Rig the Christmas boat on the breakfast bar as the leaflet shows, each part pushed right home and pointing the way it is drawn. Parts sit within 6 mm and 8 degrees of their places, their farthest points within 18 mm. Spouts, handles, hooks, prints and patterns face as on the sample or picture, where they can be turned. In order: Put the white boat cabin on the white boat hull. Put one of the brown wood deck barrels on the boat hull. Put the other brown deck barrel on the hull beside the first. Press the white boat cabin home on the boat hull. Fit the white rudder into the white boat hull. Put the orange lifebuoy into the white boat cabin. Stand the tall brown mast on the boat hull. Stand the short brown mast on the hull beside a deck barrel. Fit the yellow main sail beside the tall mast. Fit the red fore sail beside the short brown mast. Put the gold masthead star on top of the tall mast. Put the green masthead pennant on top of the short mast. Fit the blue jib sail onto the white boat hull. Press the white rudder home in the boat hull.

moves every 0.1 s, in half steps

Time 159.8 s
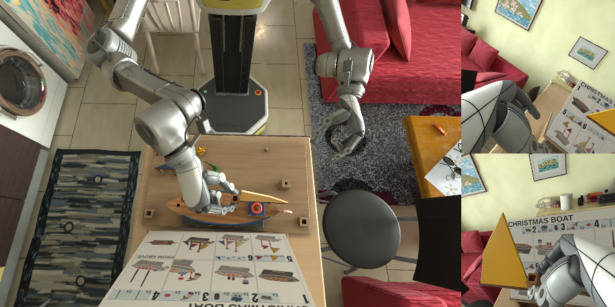C571 R503637272571570493488502401004t516535634i517563635m507549568r489547560e420630371 L563644307430544443437500578028t514480634i517419636m507453580r489457571e613685411

R499580504t504539481e503544505
R499588504t504539481
R499594504t504539481
R499594504t504539481
R499588504t504539481
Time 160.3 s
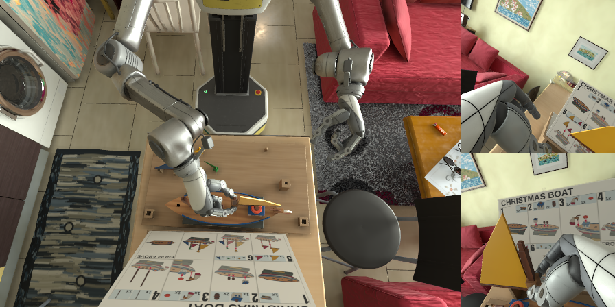C571 R503659273570571494489502401004t516535634i517563635m507549568r489547560e420643373 L563644307430544443437500578028t514480634i517419636m507453580r489457571e613685411

R499578504t504539481
R499558504t504539481
R499542504t504539481
R499526504t504539481
R499516504t504539481
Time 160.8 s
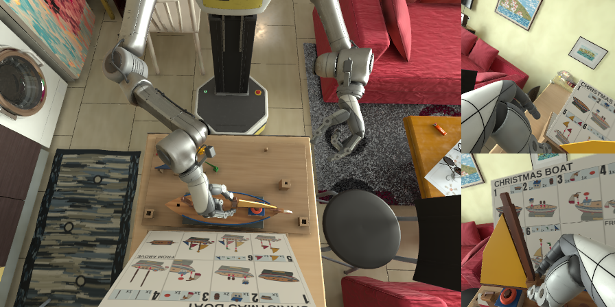C571 R503672273570571494489502401004t516535634i517563635m507549568r489547560e421650376 L563644307430544443437500578028t514480634i517419636m507453580r489457571e613685411

R499508504t504539481
Rt504539481
Rt504539481
Rt504539481
Rt503530488i506469485
Rt501511497i502489496
R499500502t500499500i500501500
hold
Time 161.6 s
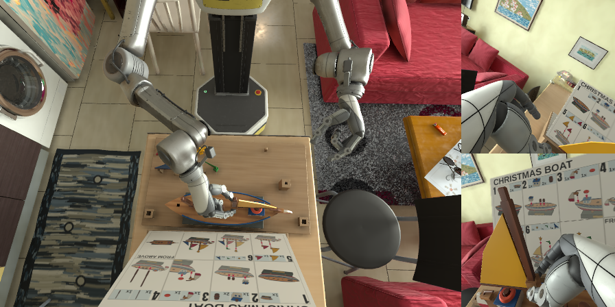C571 R503673273570571494489502401007t516533634i517565636m507549568r489547560e421651376 L563644307430544443437500578028t514480634i517419636m507453580r489457571e613685411

hold
Rt500500499i500500499
Rt500498500i500502500
Rt499495500i499507500m500499503r500498503
Rt499491500i499511500m500498505r500497507
R499496504t499495500i499507500m500499508r500497507
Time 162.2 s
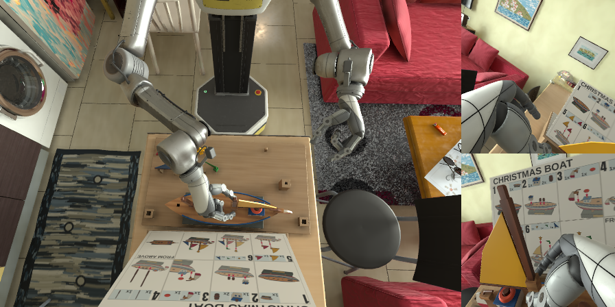C571 R503673273570571494489503401019t515526634i517574635m507547572r489544565e421651376 L563644307430544443437500578028t514480634i517419636m507453580r489457571e613685411

Rm500500505r500499506
Rt500501500m500501504r500500504
Rm500500502r500500503
Rm500500502
Rm500500502
Rm500500502
R499496502m500500502
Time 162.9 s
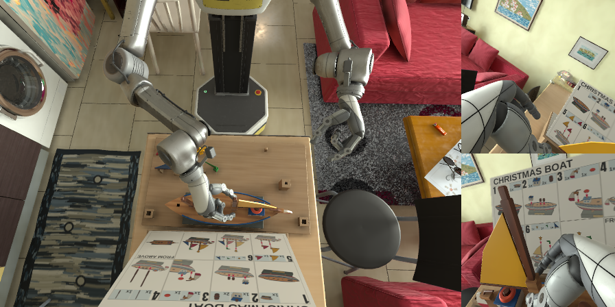C571 R503673273570571494489503401019t515526634i516576636m507547579r489544571e421651376 L563644307430544443437500578028t514480634i517419636m507453580r489457571e613685411

R497488503
R495478505
R492468510e491480496
R488462517
R485462532
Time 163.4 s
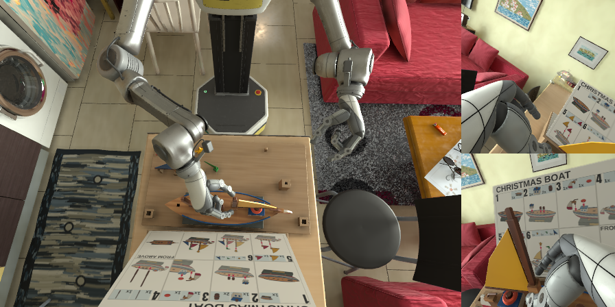C571 R502666275570571493488502401019t515526634i516576636m507547580r489544571e418648376 L563644307430544443437500578028t514480634i517419636m507453580r489457571e613684411

R483468547
R481472558
R480472561
R478476561500498502500
R474482562499496506500
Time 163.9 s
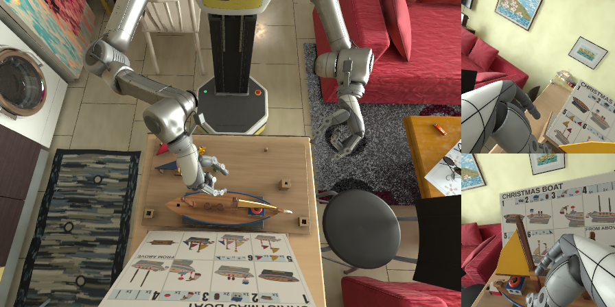C571 R497659290569572493488502401019t515526634i516576636m507547580r489544571e406649381 L563644307430544444437500578028t514480634i517419636m507453580r489457571e613685411

R462494565497492513500e444488524
R450502566497486519500
R437514569495484522500
R428524569496482524500
R424530570494482526500
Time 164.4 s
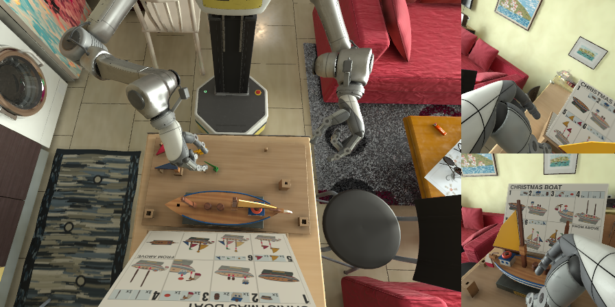C571 R481663307556583497500496400019t515526634i516576636m507547580r489544571e389646390 L563644307430544444437500578028t514480634i517419636m507453580r489457571e613685411

R422534569494482526500
R424536566496482526500
R425538564496484526500
R425540564494484526500e442474557
R427544563494482526500
